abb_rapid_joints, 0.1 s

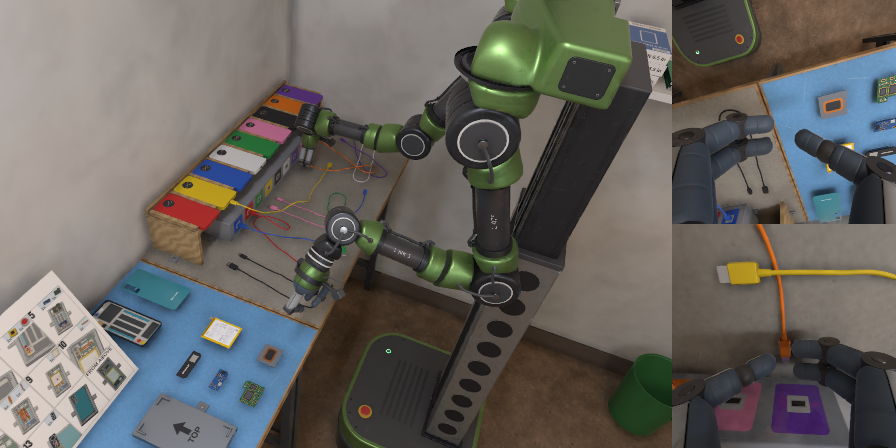R joints 2 20 67 -41 -79 -93, 611 -313 18, 7 -2 -100, -13 99 -3, 14, tips 0 -16 129, 12 15 130, -12 15 130. L joints 12 -26 133 -33 -81 -123, 328 333 121, 8 1 -100, 34 94 3, 19, tips 0 18 129, 12 -17 131, -12 -17 131. Torso joints 749. Base. Camera 68 1012 1063, 22 -70 -68, -92 -38 9
T_ROB_R: MoveAbsJ [1.9,20.0,67.5,-41.5,-78.6,-92.8], vmax, fine, tool0;
T_ROB_R: g_MoveTo 14.0;
T_ROB_R: Set_thumb [0.0,-15.9,129.2];
T_ROB_R: Set_index [11.5,15.4,130.4];
T_ROB_R: Set_middle [-11.5,15.0,130.2];
T_ROB_L: MoveAbsJ [12.3,-25.7,132.8,-32.9,-80.6,-122.9], vmax, fine, tool0;
T_ROB_L: g_MoveTo 18.5;
T_ROB_L: Set_thumb [0.0,18.4,129.5];
T_ROB_L: Set_index [11.5,-17.2,131.1];
T_ROB_L: Set_middle [-11.5,-17.2,130.7];
Set_torso [749.0];
Set_base [0.0,0.0,0.0];

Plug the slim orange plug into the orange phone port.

T_ROB_R: MoveAbsJ [1.8,20.1,66.1,-41.8,-78.6,-91.0], vmax, fine, tool0;
T_ROB_R: g_MoveTo 14.4;
T_ROB_R: Set_thumb [0.0,-16.1,129.3];
T_ROB_R: Set_index [11.5,15.7,130.5];
T_ROB_R: Set_middle [-11.5,15.3,130.4];
T_ROB_L: g_MoveTo 18.2;
T_ROB_L: Set_index [11.5,-17.5,131.3];
T_ROB_L: Set_middle [-11.5,-17.1,130.8];
Set_base [0.1,0.0,0.0];
